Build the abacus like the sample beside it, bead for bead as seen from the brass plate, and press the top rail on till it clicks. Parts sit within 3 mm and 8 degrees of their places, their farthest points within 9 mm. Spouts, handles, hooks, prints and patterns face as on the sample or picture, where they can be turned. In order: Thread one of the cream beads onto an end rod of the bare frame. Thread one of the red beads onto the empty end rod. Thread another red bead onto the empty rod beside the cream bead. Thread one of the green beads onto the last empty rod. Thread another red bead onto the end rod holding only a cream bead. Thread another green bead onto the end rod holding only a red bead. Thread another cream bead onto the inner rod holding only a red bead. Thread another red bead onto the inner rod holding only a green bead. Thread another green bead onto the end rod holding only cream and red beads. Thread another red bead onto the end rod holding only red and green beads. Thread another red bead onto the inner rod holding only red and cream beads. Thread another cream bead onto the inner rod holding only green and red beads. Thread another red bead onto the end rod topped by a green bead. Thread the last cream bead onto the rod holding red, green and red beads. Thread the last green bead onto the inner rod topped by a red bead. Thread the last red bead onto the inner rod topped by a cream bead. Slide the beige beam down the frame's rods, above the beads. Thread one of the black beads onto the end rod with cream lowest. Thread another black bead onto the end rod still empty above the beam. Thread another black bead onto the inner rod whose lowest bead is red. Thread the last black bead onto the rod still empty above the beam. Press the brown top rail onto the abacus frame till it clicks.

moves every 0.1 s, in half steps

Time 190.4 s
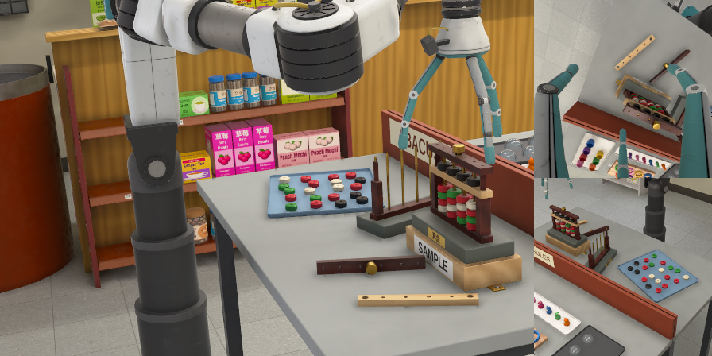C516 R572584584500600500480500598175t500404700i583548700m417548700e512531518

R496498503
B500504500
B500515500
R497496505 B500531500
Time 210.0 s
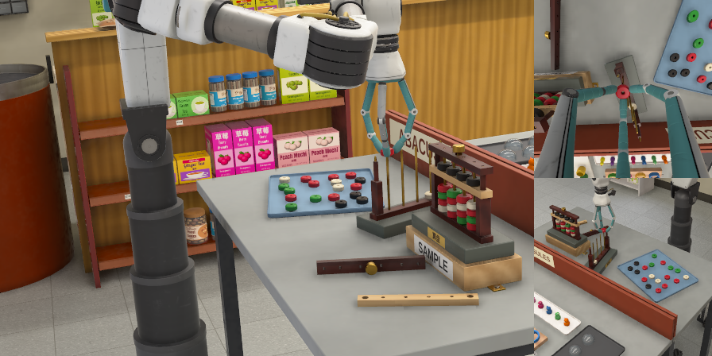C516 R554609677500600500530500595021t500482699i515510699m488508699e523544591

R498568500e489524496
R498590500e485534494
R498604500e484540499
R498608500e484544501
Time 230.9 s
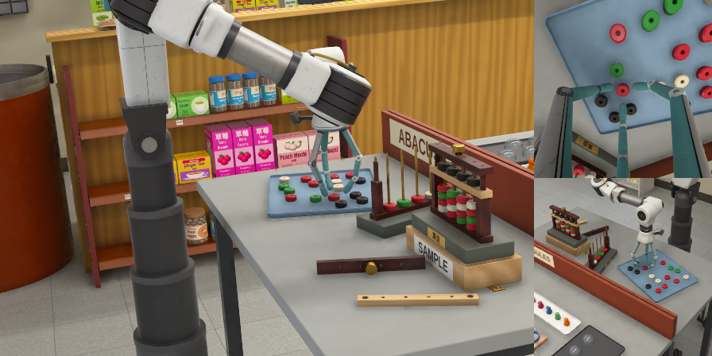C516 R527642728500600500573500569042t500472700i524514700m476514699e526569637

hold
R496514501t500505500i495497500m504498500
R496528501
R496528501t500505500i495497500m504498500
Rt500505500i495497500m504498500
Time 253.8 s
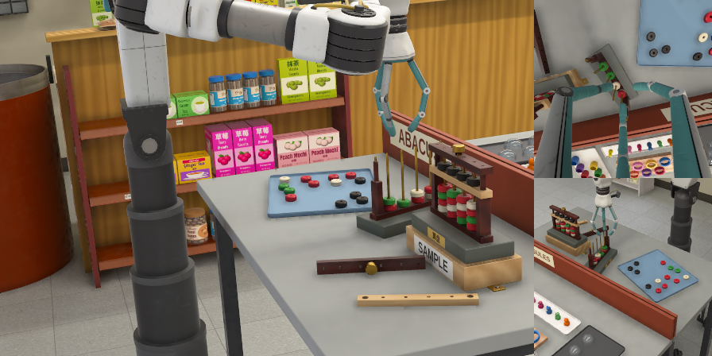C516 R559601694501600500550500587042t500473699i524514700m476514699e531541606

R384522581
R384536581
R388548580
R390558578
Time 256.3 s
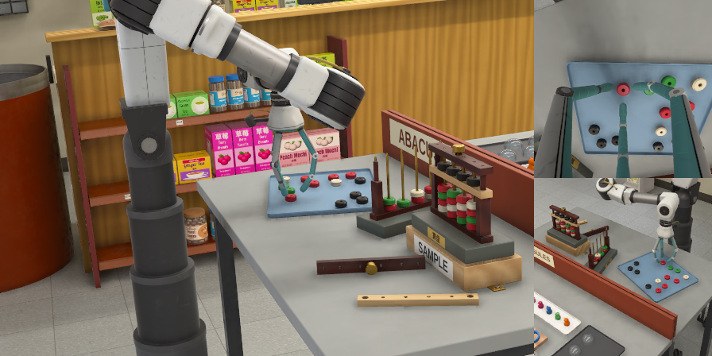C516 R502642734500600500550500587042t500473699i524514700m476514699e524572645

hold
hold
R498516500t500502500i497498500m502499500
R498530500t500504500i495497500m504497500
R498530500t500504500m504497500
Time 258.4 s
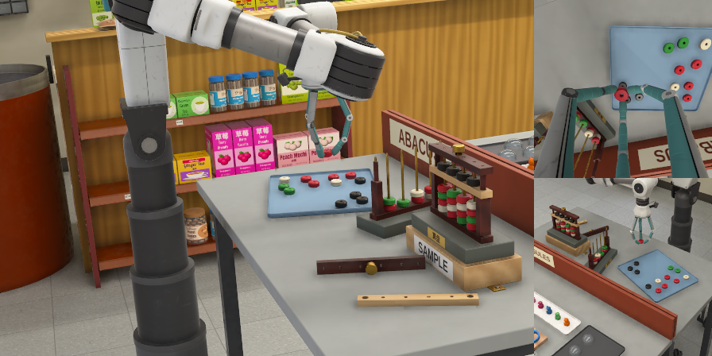C516 R525615714500600500550500587022t500481699i513508699m484509699e531555623

R590444422t500510497i490494496m512490495
R592450419
R593458417i489494496m513490495
R595468417
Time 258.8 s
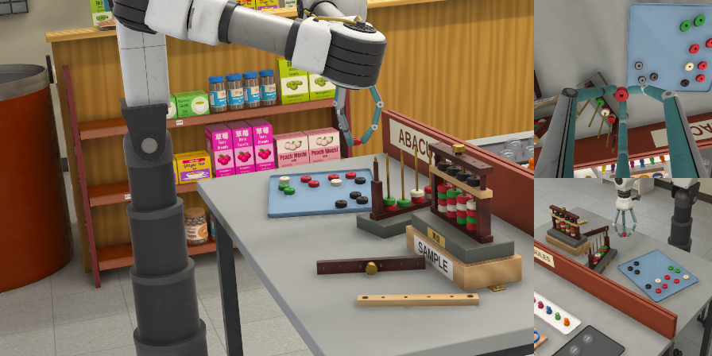C516 R540606700500600500550500587022t500481699i512508699m484509699e530547610

R595478417t500511497i489493496
R588488424m514489494
R576496432i488493495e483480450
R558502449i488492495e488484466
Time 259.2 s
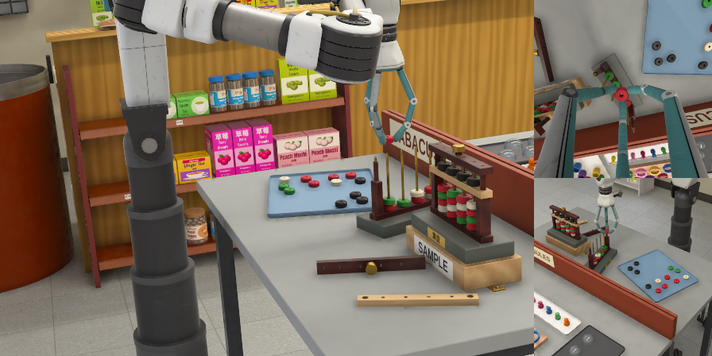C516 R556604686500600500550500587021t500481699i512508699m484509699e528543600

R539504465t500512497m515489494
R519502482
R507500493t500513496i487492495m516488494
R500498500
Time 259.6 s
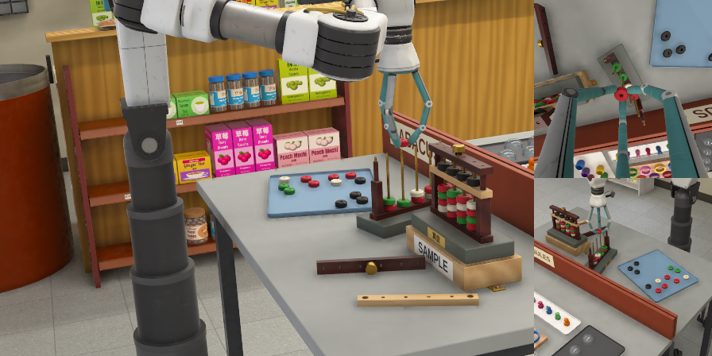C516 R561605681500600500550500587021t500481699i512507699m484509699e527542597

hold
Rm516487493
hold
hold
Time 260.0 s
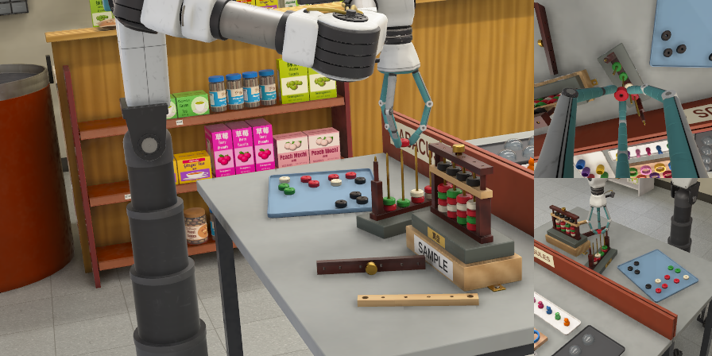C516 R561605681500600500550500587021t500481699i512507699m484508699e527542597

hold
R496498503
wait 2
R495502505
R493506507
R493514509
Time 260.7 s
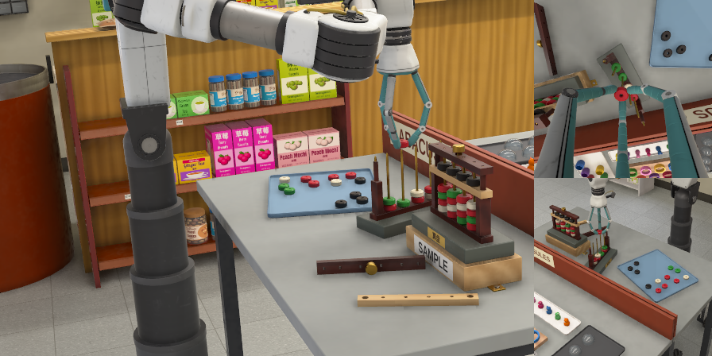C516 R561605682500600500550500587021t500481699i512507699m484508699e527542597

R495520507
R496536503
R496550501
R496574501t499513496i489492495
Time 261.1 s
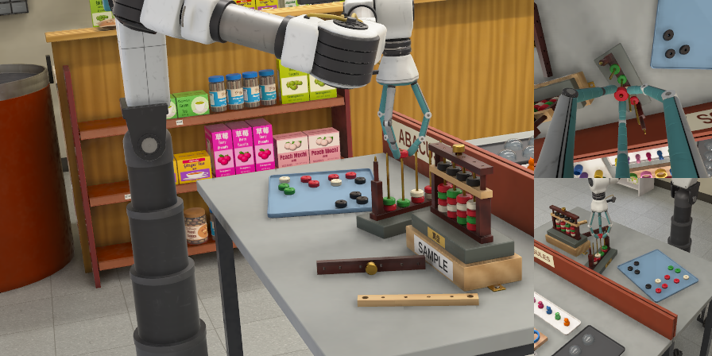C516 R561611682500600500550500587021t500481699i512507699m484508699e526545598

R496590503
R496598503
R498592502500498500500
R496574501
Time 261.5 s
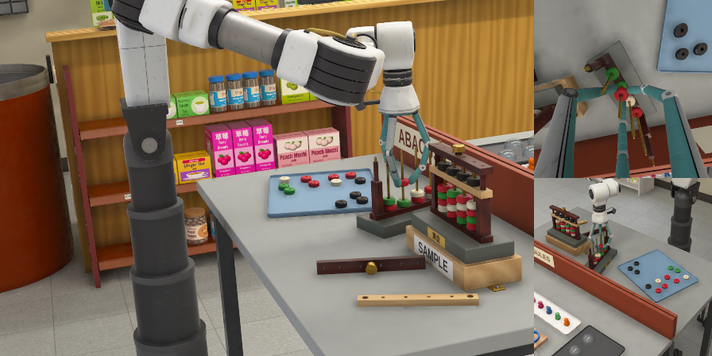C516 R561628682500600500550500587021t500481699i512507699m484508699e524552598

R496554501
R496530503
hold
Rt499513496i490492496m517488493
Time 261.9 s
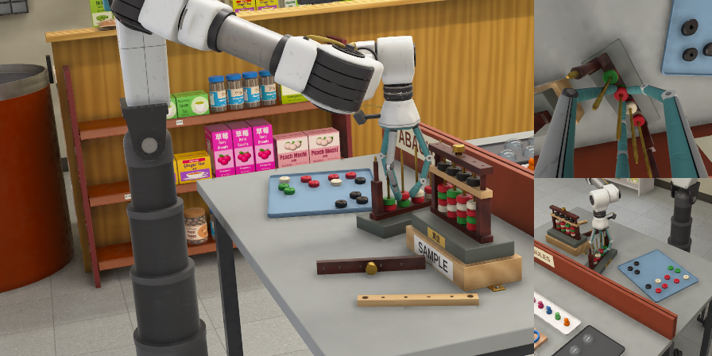C516 R561634682500600500549500587021t500481699i512507699m484508699e523555599

hold
hold
R498500500t500507498i495496498m509494497
Rt500499500i499500500m500500501
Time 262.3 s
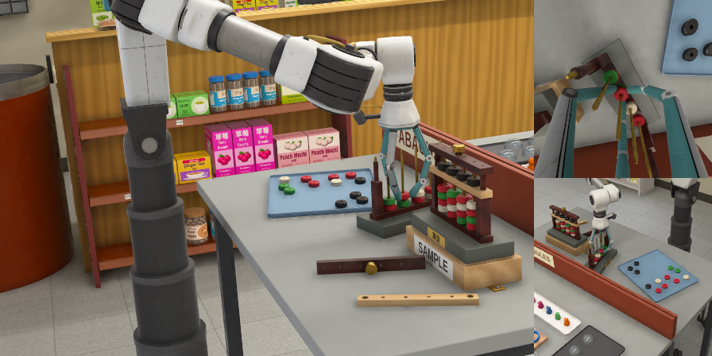C516 R561634682500600500549500587022t500481699i512507699m483509699e523555599

R498502500i501501500m499500500
Rt500499500i501501500m499500500
R498494502t500498500i502501500m499501499
R496482503t500497500i502501500m498501500
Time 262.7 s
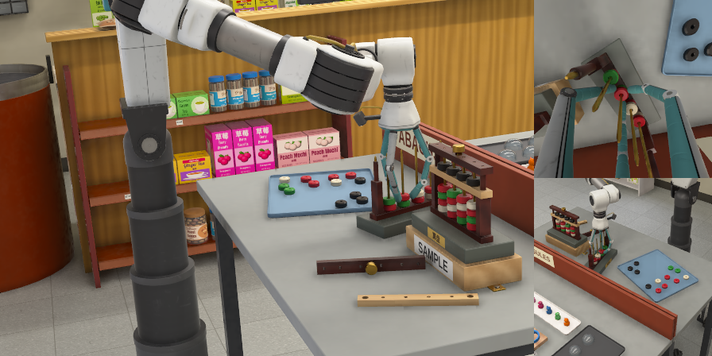C516 R561634682500600500549500587027t500478699i514509699m481510699e523555599

R496454503t500492500i509505500m494504500
R498422500t500494500i509505500e510462490
R498388500t500497500e517446491
R498368502i503501500
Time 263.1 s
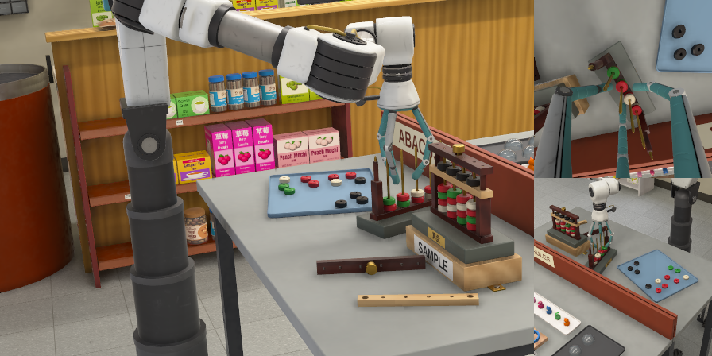C516 R561621682500600500549500587043t500472699i523514699m476513700e524551598

R493366507
R486378515
R468408536500502502500
R446440564500504500500
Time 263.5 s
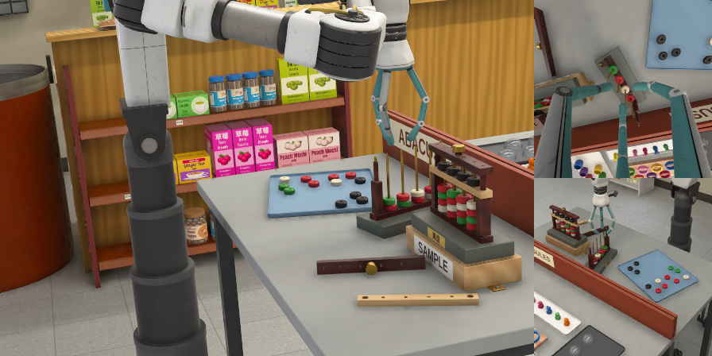C516 R558602685500600500550500587043t500472699i524514699m476513700e527542599

R424474588500506500500
R412498604500508500500
R407516609500510500500e523522583
R406526612500510502500e520522590
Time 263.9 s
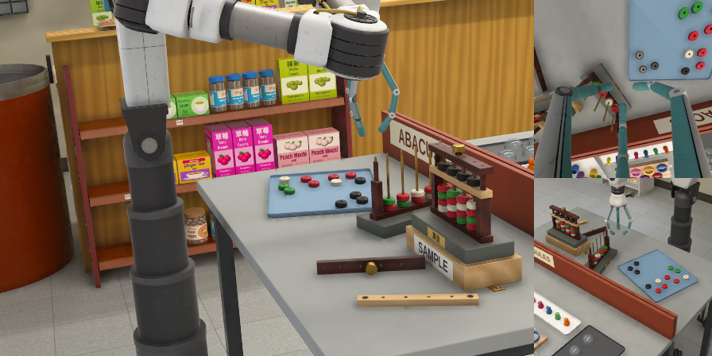C516 R544602702500600500554500584043t500472699i524514699m476513700e532544611

R405536610500510500500e522504590
R407544607500510500500e516506593
R409552605500512500500e508520596
R410556603500512500500e499536598
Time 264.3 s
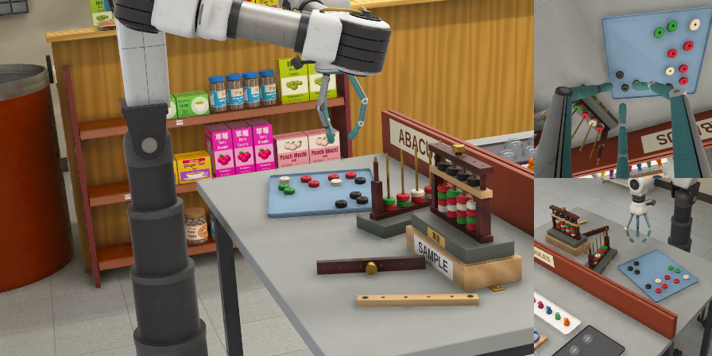C516 R531608718500600499558500581043t500472699i524514699m476513700e535546628

R412562600500512500500
R411566599502510500500
R413570598502510500500
R415574596502510500500
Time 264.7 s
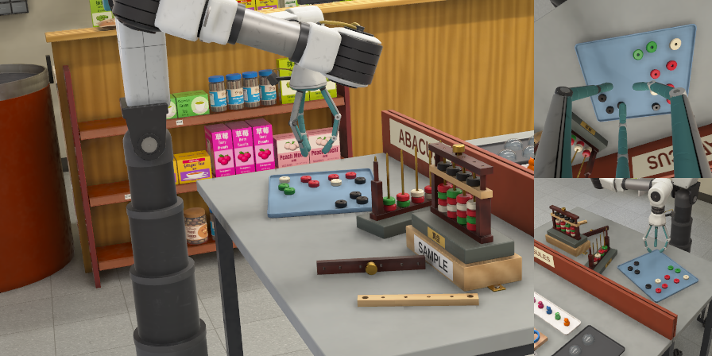C516 R515621737500600499564501577043t500472699i524514699m476513700e533554646

R419580593502510500500
R422584591502508500500
R431582581502506500500
R439574569502506500500
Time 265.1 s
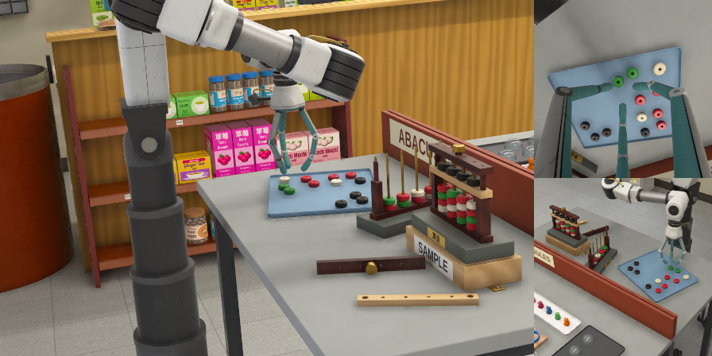C516 R503635751500600499568500574043t500472699i524514699m476513700e526563662

R456558550
R469542534
R483524517
hold
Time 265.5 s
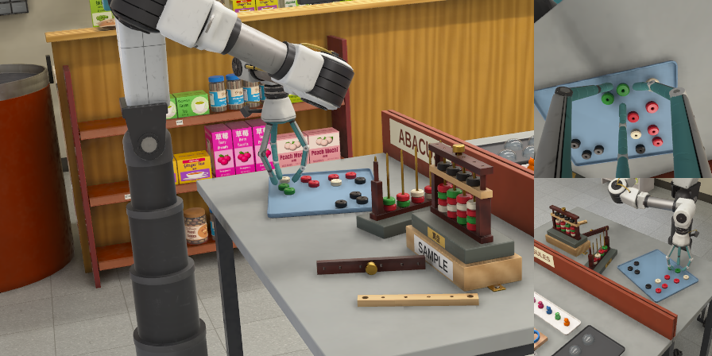C516 R498642757500600500569500573043t500472699i524514699m476513700e521568668

hold
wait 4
R500500500
hold
hold
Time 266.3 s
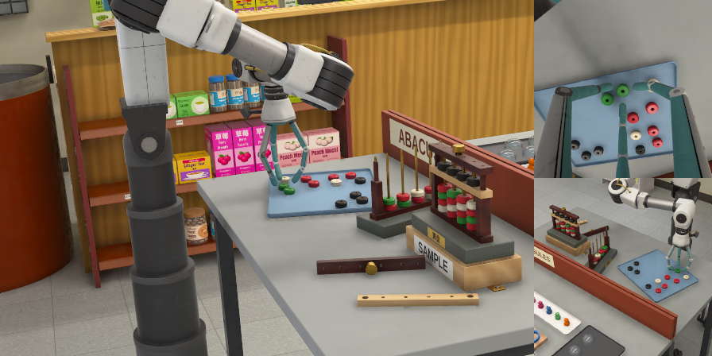C516 R498642757500600500569500573043t500472699i524514699m476513700e521568668

R498516500t500504500i496498500m505498500e502498502
R498528498e498504500
R500528498t500504500i496498500m505498500
Rt500504501i496498501m505497500
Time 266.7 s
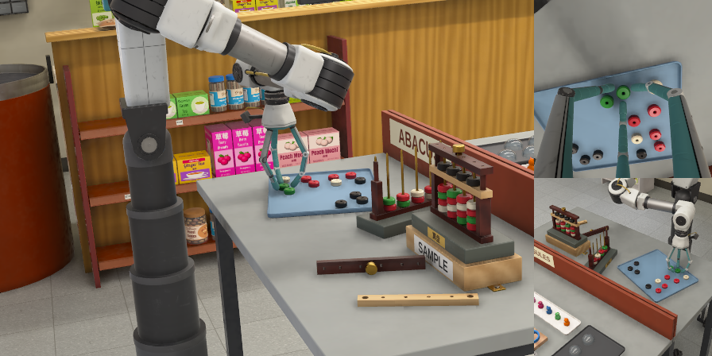C516 R498646757500600500569500573034t500476699i520512699m480511700e521569668

Ri496498500
Rt500504500i496497500m504497500
R496498503t500506500i495497500m505497500
R498490500t500506500
